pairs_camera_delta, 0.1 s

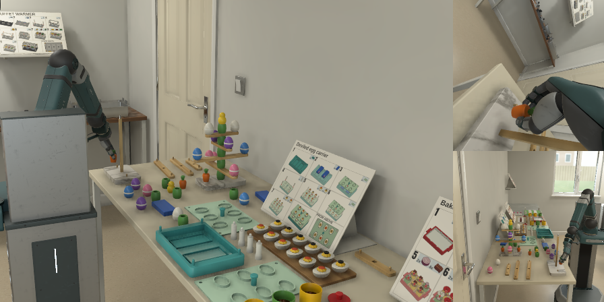R -512 19 2281, 38 85 38, -33 -26 91, 24, tips 16 26 124, 22 66 125, 4 65 125. Base. Camera 745, 3 -96 -27

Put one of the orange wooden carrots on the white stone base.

position x=+4 y=+5 z=+38 rotation rx=+0.4 ry=+0.1 rz=+0.0 grip=-15 thumb thumb_x=+1 thumb_y=+13 thumb_z=-4 index index_x=-1 index_y=-9 index_z=-3 middle middle_x=-1 middle_y=-4 middle_z=-2 | base forward=+0 left=+0 turn_left=+0.0
